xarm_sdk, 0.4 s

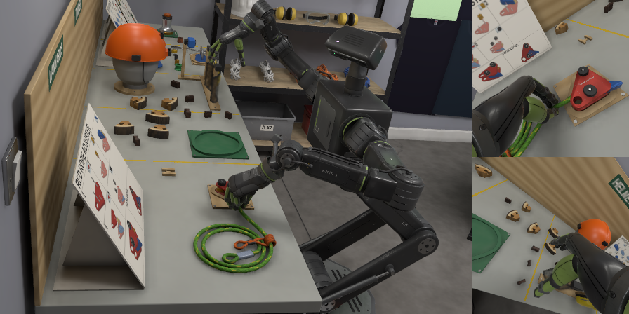R 395 -304 1081, 0 1 -100, 100 -9 0, 96, tips 15 -12 123, 21 106 124, 4 106 125, -13 107 122, -28 104 102. L 453 367 882, -2 -21 -98, -100 9 0, 5, tips 16 -33 125, 24 -53 126, 6 -53 126, -10 -43 56, -22 -42 51. Base. Camera 782 1623 1659, -21 -87 -44, -98 18 12
right.set_servo_cartesian([394.9, -303.8, 1080.6, 179.8, -0.4, 84.7])
right.set_gripper_position(850)
right.move_thumb(15.0, -12.0, 123.1)
right.move_index(21.1, 105.7, 124.2)
right.move_middle(4.0, 106.3, 125.3)
right.move_ring(-12.5, 106.7, 121.6)
right.move_little(-28.1, 104.4, 102.2)
left.set_servo_cartesian([452.7, 367.2, 881.8, 179.9, -12.2, -95.2])
left.set_gripper_position(42)
left.move_thumb(15.6, -33.3, 125.5)
left.move_index(24.3, -53.1, 126.1)
left.move_middle(6.1, -53.0, 126.3)
left.move_ring(-10.0, -42.9, 55.9)
left.move_little(-21.8, -42.2, 51.1)
base.move(0.0, 0.0, 0.0)

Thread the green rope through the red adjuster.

right.set_servo_cartesian([394.7, -303.8, 1080.6, 179.9, -0.5, 84.7])
right.move_thumb(14.9, -12.0, 123.1)
left.set_servo_cartesian([457.0, 346.2, 881.2, 179.8, -10.6, -95.7])
left.set_gripper_position(0)
left.move_thumb(17.2, -58.1, 116.4)
left.move_index(21.4, -42.3, 121.9)
left.move_middle(5.5, -41.8, 120.8)
left.move_ring(-10.4, -42.5, 56.0)
left.move_little(-21.1, -41.3, 51.6)
base.move(0.1, 0.0, 0.0)
